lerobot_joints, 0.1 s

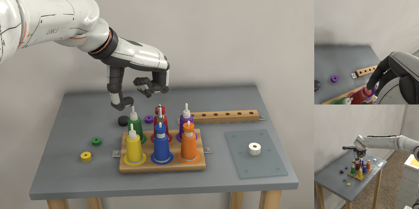R joints 3 9 101 -54 57 53, 658 -119 137, 2 -3 -100, 64 -77 4, 18, tips 24 39 154, 24 94 157, 9 62 105, -14 57 93, -30 56 84. Torso joints 342. Camera -87 -207 627, 83 6 -55, 4 -100 -5
{"j1.pos": 2.6, "j2.pos": 8.6, "j3.pos": 101.3, "j4.pos": -53.7, "j5.pos": 56.6, "j6.pos": 53.2, "grip.pos": 13, "thumb_x.pos": 24.4, "thumb_y.pos": 39.1, "thumb_z.pos": 154.4, "index_x.pos": 24.2, "index_y.pos": 94.4, "index_z.pos": 156.6, "middle_x.pos": 8.9, "middle_y.pos": 61.6, "middle_z.pos": 105.2, "ring_x.pos": -13.8, "ring_y.pos": 57.2, "ring_z.pos": 93.3, "little_x.pos": -29.9, "little_y.pos": 55.6, "little_z.pos": 84.2, "t1.pos": 341.9}

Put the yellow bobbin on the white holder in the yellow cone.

{"j1.pos": -3.3, "j2.pos": 7.1, "j3.pos": 103.7, "j4.pos": -56.7, "j5.pos": 61.4, "j6.pos": 58.8, "grip.pos": 13, "thumb_x.pos": 24.4, "thumb_y.pos": 39.2, "thumb_z.pos": 154.4, "index_x.pos": 25.0, "index_y.pos": 94.2, "index_z.pos": 156.5, "middle_x.pos": 8.9, "middle_y.pos": 61.7, "middle_z.pos": 105.4, "ring_x.pos": -13.9, "ring_y.pos": 57.5, "ring_z.pos": 93.2, "little_x.pos": -29.5, "little_y.pos": 55.6, "little_z.pos": 84.3, "t1.pos": 341.9}
